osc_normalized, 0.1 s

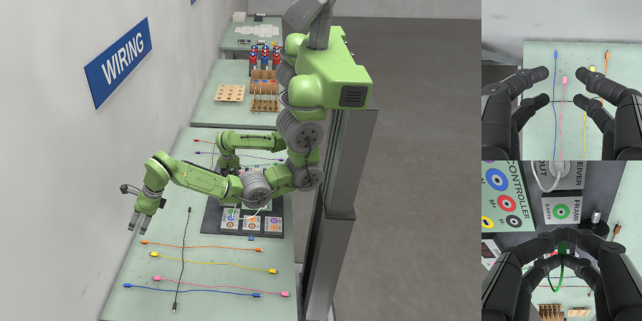R 332 -161 941, 0 -31 -95, 100 0 0, 0, tips 18 -2 145, 18 6 146, -18 8 146, -18 -7 146. L 566 336 1123, 41 0 -91, 0 -100 0, 29, tips 18 23 147, 18 -23 147, -18 -23 147, -18 23 147. Base. Camera 184 1064 1925, 7 -80 -59, -100 -8 0

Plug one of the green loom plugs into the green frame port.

[-0.002, 0.007, -0.057, 0.006, 0.002, 0.000, 1.00, 0.000, 0.000, 0.000, 0.000, 0.000, 0.000, 0.000, 0.000, 0.000, 0.000, 0.000, 0.000, 0.000, 0.000, 0.000, 0.000, 0.000, 0.000, 0.53, 0.000, 0.000, 0.000, 0.000, 0.000, 0.000, 0.000, 0.000, 0.000, 0.000, 0.000, 0.000, 0.000, 0.000, 0.000]
